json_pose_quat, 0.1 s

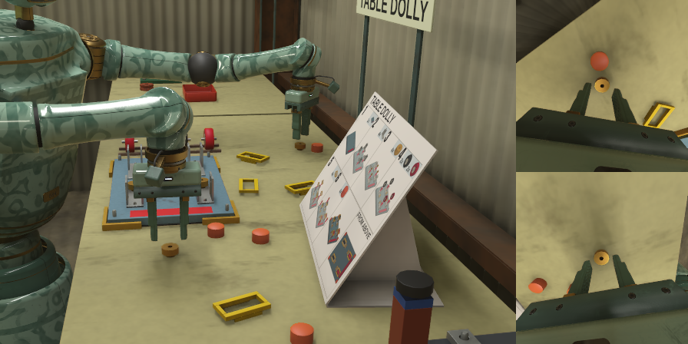R 612 -264 45, 0 0 -100, -88 -47 0, 39. L 653 436 48, 0 0 -100, -21 -98 0, 39. Base. Camera 1071 -1131 495, -31 89 -33, 94 33 2
{"right": {"position": [0.612, -0.264, 0.045], "rotation": [0.001, -0.858, 0.514, 0.002], "gripper": 0.039}, "left": {"position": [0.653, 0.436, 0.048], "rotation": [0.001, -0.994, 0.106, 0.001], "gripper": 0.039}, "base": [0.000, 0.000, 0.000]}

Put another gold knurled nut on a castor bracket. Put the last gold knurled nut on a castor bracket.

{"right": {"rotation": [0.001, -0.858, 0.514, 0.001]}}
